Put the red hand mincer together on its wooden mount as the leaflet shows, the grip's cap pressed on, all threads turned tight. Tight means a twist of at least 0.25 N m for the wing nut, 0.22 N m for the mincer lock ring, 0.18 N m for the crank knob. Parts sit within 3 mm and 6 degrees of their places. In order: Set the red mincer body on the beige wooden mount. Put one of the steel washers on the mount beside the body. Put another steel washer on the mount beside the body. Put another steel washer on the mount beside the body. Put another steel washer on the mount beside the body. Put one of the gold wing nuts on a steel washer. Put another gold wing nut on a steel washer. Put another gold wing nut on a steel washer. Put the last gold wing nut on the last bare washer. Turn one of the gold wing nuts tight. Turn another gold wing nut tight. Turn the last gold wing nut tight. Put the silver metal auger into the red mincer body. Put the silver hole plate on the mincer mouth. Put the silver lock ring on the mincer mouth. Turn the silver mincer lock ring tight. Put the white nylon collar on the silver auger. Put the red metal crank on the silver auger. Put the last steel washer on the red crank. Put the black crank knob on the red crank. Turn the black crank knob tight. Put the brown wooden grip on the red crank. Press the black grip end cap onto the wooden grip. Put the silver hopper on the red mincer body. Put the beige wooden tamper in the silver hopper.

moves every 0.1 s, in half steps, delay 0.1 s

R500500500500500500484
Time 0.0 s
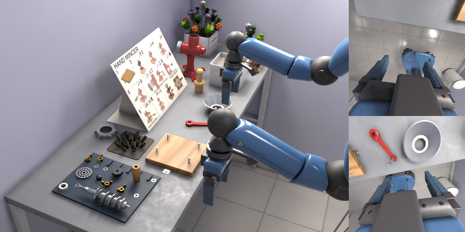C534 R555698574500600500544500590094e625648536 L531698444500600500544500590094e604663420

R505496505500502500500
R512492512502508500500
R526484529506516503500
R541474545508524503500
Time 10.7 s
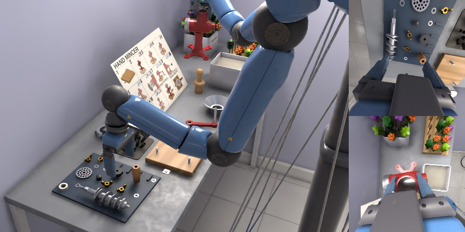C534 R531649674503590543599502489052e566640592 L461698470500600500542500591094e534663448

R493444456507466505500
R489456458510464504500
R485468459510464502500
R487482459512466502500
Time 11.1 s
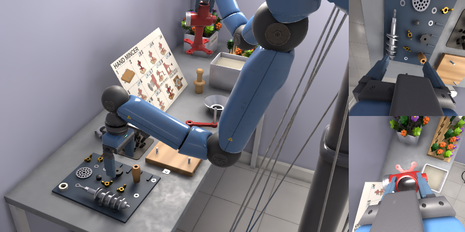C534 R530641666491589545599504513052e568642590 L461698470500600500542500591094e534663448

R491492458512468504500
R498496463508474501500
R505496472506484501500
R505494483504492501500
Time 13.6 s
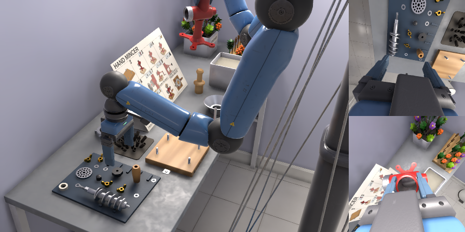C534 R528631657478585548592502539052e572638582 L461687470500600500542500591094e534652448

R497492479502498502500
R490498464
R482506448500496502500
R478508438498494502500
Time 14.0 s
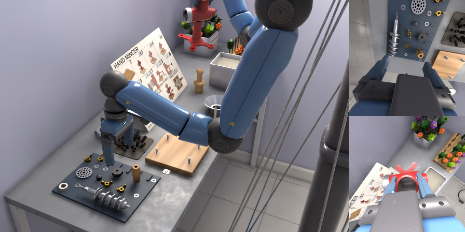C534 R526632653477585548592502540052e572640578 L461687470500600500542500591094e534652448

R477512431498492502500
R479512432500492502500
R483512432500494500500 L503498496
R485510431500494500500
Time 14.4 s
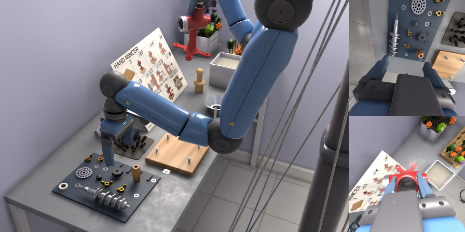C534 R521637641475586545590503544052e573643572 L461687470500600500542500591094e534652448

R485508431500492502500
R487508431500492502500
R489508429498492502500
R490508427498492502500
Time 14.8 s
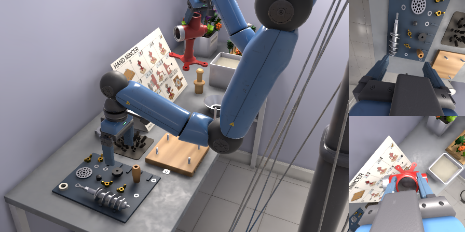C534 R517642625473586543587502550052e576648561 L461687470500600500542500591094e534652448

R492508428500492502500
R494508428500492500500
R496506428498490500500
R498504427498490502500
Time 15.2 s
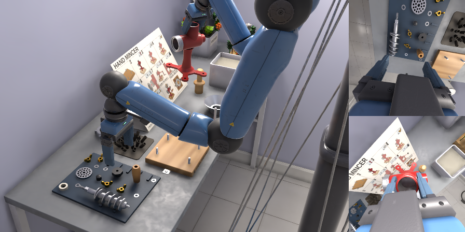C534 R515645611471587541584502554052e579650554 L461687470500600500542500591094e534652448

R500504427500490502500
R500506427500490500500
R500504427498490500500
R502504427498490502500
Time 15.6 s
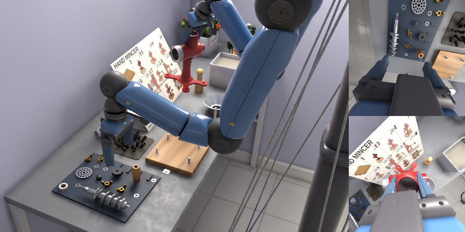C534 R514649596469587538580502561052e584652547 L461687470500600500542500591094e534652448

R502504427498488502500
R504504428500488500500
R504504428500488500500
R504504428498488500500
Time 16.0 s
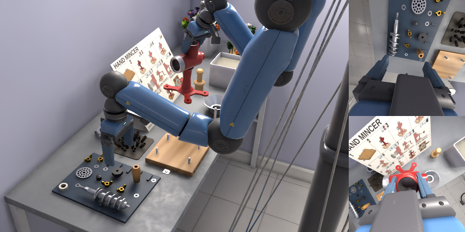C534 R514652580466588534574502567052e590654542 L461687470500600500542500591094e534652448

R502502427498486500500
R500504429500486500500
R498504429500486500500
R496504426498484500500
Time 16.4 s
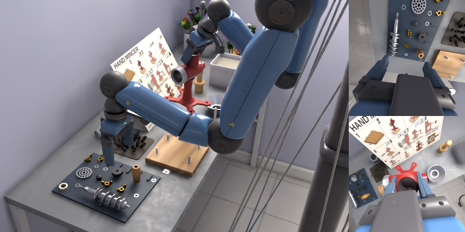C534 R513655565464588531567502574052e595654539 L461687470500600500542500591094e534652448

R494504428498484500500
R491506430500484500500
R491506432500484498500
R487506431500484498500
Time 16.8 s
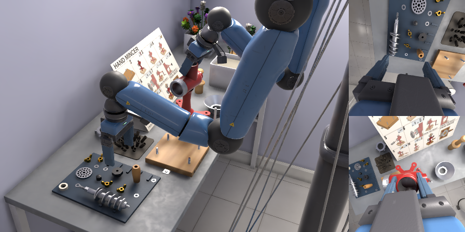C534 R511658549461589526558501582052e598654538 L461687470500600500542500591094e534652448

R483506430500486500500
R483504432500486500500
R483504432500486500500
R483506434500486500500
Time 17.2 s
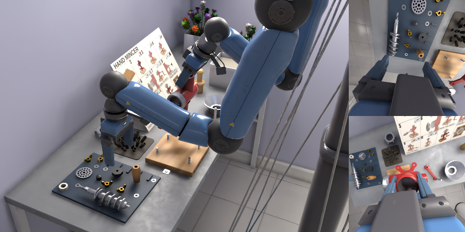C534 R507662535460589522548500588052e595654537 L461687470500600500542500591094e534652448

R487516447500490500500
R492522464498494500500
R499520482
R503508494500498500500
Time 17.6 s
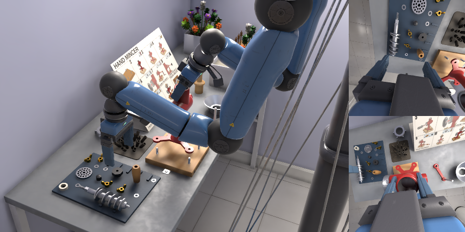C534 R503668522459589519541500591052e594654536 L461687470500600500542500591094e534652448

R504498501
hold
hold
hold
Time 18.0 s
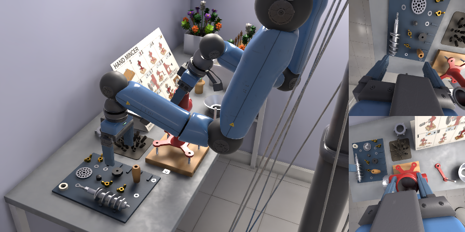C534 R504670523459589519540499592052e594654536 L461687470500600500542500591094e534652448

hold
R502490498498500500500
hold
R504492499496502501500
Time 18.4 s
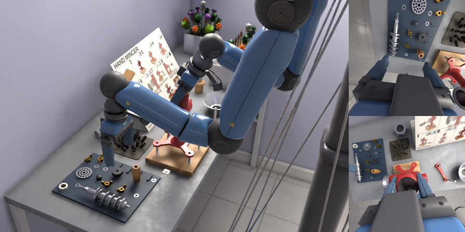C534 R503670522459589519540499592052e594654536 L461687470500600500542500591094e534652448

R505496497496502501500
R507498497
R505500497498500500500
R502500498
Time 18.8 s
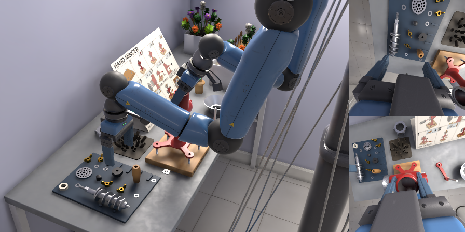C534 R504671522460590517541501591052e595654536 L461687470500600500542500591094e534652448

R500500500
R502498498
R504498499
R506496499
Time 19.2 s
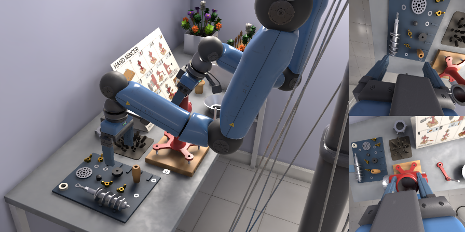C534 R503673522460590517541501591052e595654537 L461687470500600500542500591094e534652448

R504496499
hold
hold
hold
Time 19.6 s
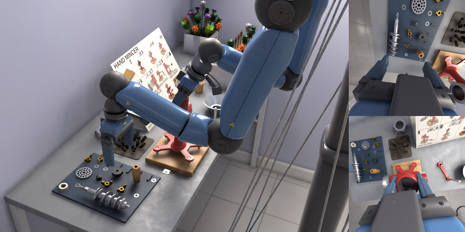C534 R503674523460590517541501591052e596654537 L461687470500600500542500591094e534652448

hold
hold
R504492501
hold
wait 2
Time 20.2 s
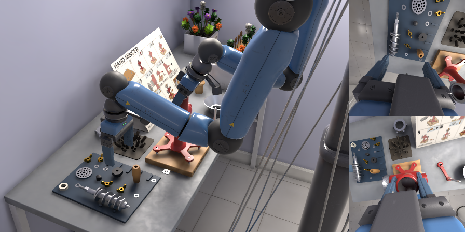C534 R503674523460590517541501591052e596654537 L461687470500600500542500591094e534652448

R504498499
R504508499
R504514499
R504512499
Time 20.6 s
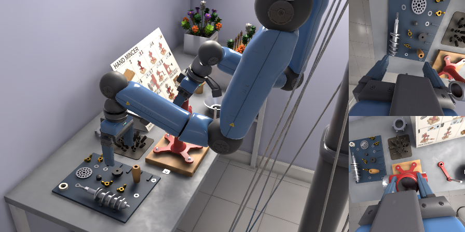C534 R503678523460590517541501591052e597654537 L461687470500600500542500591094e534652448

R504506499
R504500499
hold
hold
hold
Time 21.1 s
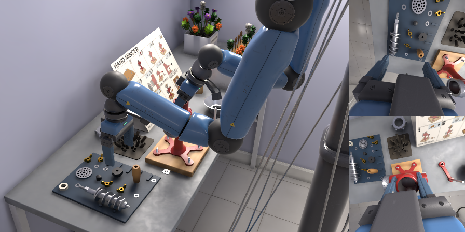C534 R503679523460590517541501591052e598654538 L461687470500600500542500591094e534652448

R502508500500500500526
hold
hold
hold
hold
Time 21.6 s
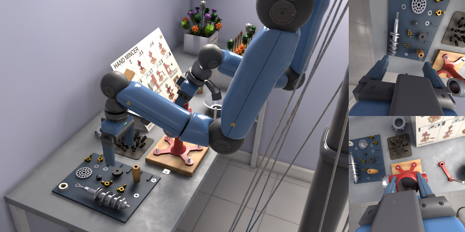C534 R503679523459590517541501591052e598654537 L461687470500600500542500591094e534652448

hold
hold
hold
hold
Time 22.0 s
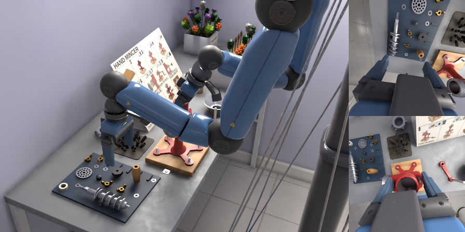C534 R504680523460590517541502591078e598654538 L461687470500600500542500591094e534652448

hold
R500488500 L504508499502508500460
R500472500 L508520499502516502460
R500452500 L514538498503530505460
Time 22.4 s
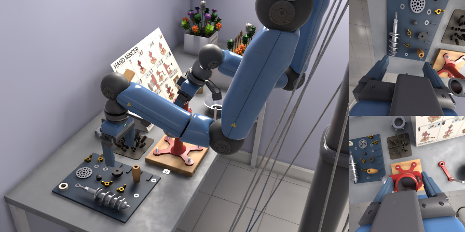C534 R504677523460590517541502591078e597654537 L462689470499600501548500588094e536652447

R500442500 L521552495505544505500
R500448500 L523562494507552507460
R500462500 L525568496509556508460
R498476500 L527568496509556508470
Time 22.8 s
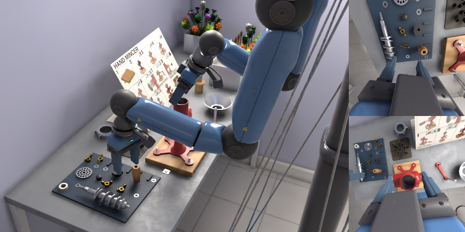C534 R504666523459590517541501591078e593654536 L467703469496600507577498564054e546654444

R500488500 L525560496507552507500
L519548497505540505500
L512534498503530505500
L508520499502518502500
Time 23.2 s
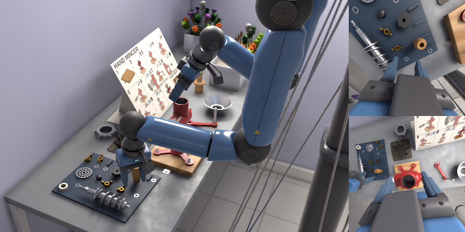C534 R504665523460590517541501591078e592654535 L471714468495599513593500536033e552654442

L504510499502508500500
hold
L502500500
hold
hold
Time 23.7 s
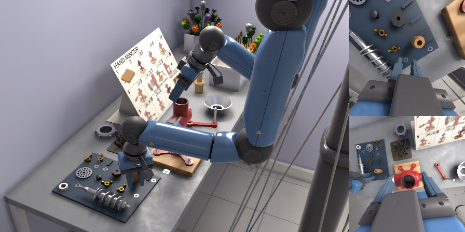C534 R504665523460590517541501591078e592654535 L472715468496599514595500532026e552654442

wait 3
R498500502
hold
hold
R500500500
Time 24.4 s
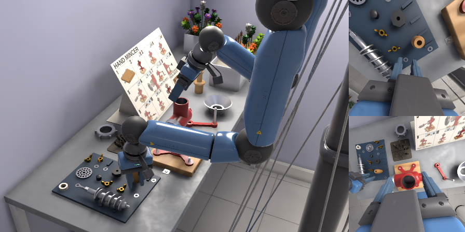C534 R503665523460590517541501591078e592654535 L472715468496599514595500532026e552654442

hold
L500500500
L498510500
L498522502
L498530502
L500536502498502500500
